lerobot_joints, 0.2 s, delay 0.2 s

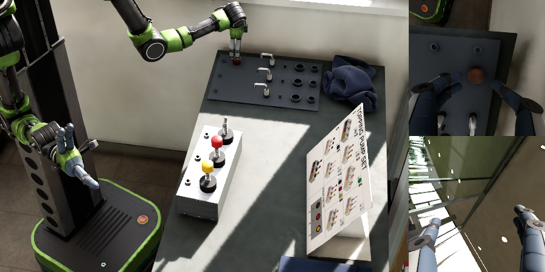R joints 21 -18 142 3 -30 -3, 491 -373 533, 68 -24 69, -65 24 72, 126, tips 0 -75 146, 12 74 147, -12 74 147. L joints 60 13 85 -31 -72 -127, 290 693 67, 0 0 -100, -35 94 0, 52, tips 0 35 146, 12 -34 147, -12 -34 146. Torso joints 695. Base. Camera 1275 -983 1551, -40 58 -71, 84 55 -3
{"right_j1.pos": 21.3, "right_j2.pos": -17.6, "right_j3.pos": 141.7, "right_j4.pos": 2.9, "right_j5.pos": -30.1, "right_j6.pos": -2.6, "right_grip.pos": 100, "right_thumb_x.pos": 0.0, "right_thumb_y.pos": -74.9, "right_thumb_z.pos": 145.6, "right_index_x.pos": 11.5, "right_index_y.pos": 73.7, "right_index_z.pos": 146.7, "right_middle_x.pos": -11.5, "right_middle_y.pos": 73.7, "right_middle_z.pos": 146.7, "left_j1.pos": 60.1, "left_j2.pos": 13.4, "left_j3.pos": 84.6, "left_j4.pos": -31.3, "left_j5.pos": -72.4, "left_j6.pos": -127.0, "left_grip.pos": 41, "left_thumb_x.pos": 0.0, "left_thumb_y.pos": 35.0, "left_thumb_z.pos": 145.5, "left_index_x.pos": 11.5, "left_index_y.pos": -33.9, "left_index_z.pos": 146.5, "left_middle_x.pos": -11.5, "left_middle_y.pos": -33.8, "left_middle_z.pos": 146.3, "t1.pos": 695.0, "forward.pos": 0.0, "left.pos": 0.0, "turn_left.pos": 0.0}

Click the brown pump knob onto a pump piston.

{"right_j1.pos": 21.3, "right_j2.pos": -17.6, "right_j3.pos": 141.7, "right_j4.pos": 2.8, "right_j5.pos": -30.1, "right_j6.pos": -2.6, "right_grip.pos": 100, "right_thumb_x.pos": 0.0, "right_thumb_y.pos": -74.8, "right_thumb_z.pos": 145.6, "right_index_x.pos": 11.5, "right_index_y.pos": 73.6, "right_index_z.pos": 146.8, "right_middle_x.pos": -11.5, "right_middle_y.pos": 73.6, "right_middle_z.pos": 146.8, "left_j1.pos": 60.0, "left_j2.pos": 13.4, "left_j3.pos": 81.7, "left_j4.pos": -31.7, "left_j5.pos": -70.0, "left_j6.pos": -125.4, "left_grip.pos": 33, "left_thumb_x.pos": 0.0, "left_thumb_y.pos": 30.0, "left_thumb_z.pos": 145.5, "left_index_x.pos": 11.5, "left_index_y.pos": -28.9, "left_index_z.pos": 146.5, "left_middle_x.pos": -11.5, "left_middle_y.pos": -28.8, "left_middle_z.pos": 146.3, "t1.pos": 695.0, "forward.pos": 0.0, "left.pos": 0.0, "turn_left.pos": 0.0}
